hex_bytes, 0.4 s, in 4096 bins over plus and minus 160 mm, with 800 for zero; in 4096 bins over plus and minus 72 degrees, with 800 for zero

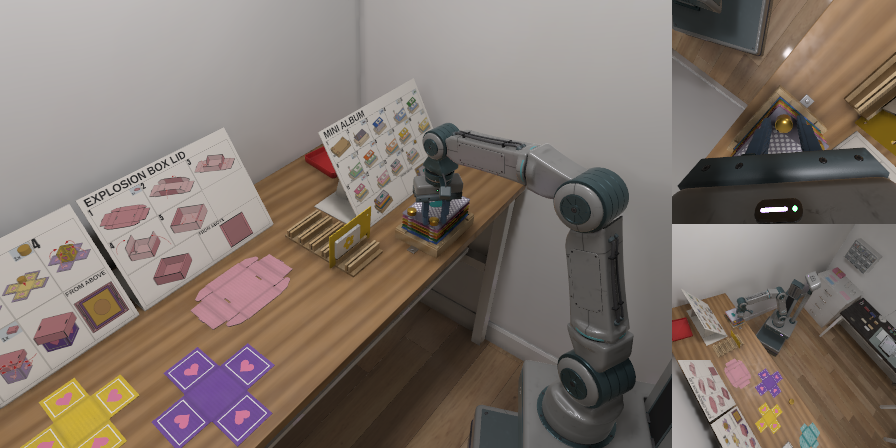R 210 822 1007, -1 100 0, -100 -1 -8, 36. Base. Camera 924, -3 63 77, 100 5 0

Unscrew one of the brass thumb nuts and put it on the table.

7FB7FD8098037FCD97AC0800800800
